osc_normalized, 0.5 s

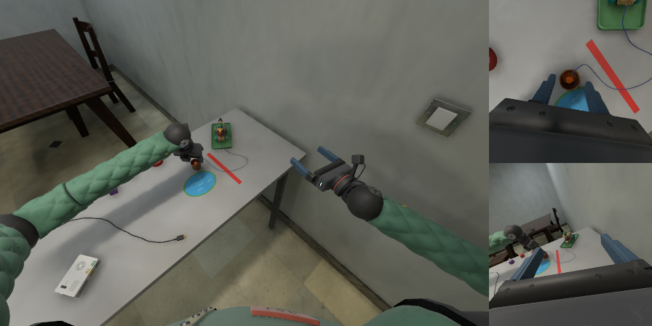R 578 -232 1056, 87 48 -7, 47 -87 -11, 110. L 755 183 864, 31 -6 -95, -20 -98 0, 55. Camera 137 -6 1551, 65 -3 -76, -5 -100 0

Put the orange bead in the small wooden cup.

[0.000, 0.000, 0.000, 0.000, 0.000, 0.000, -1.00, -0.134, 0.030, 0.410, 0.001, 0.003, 0.000, -0.24]
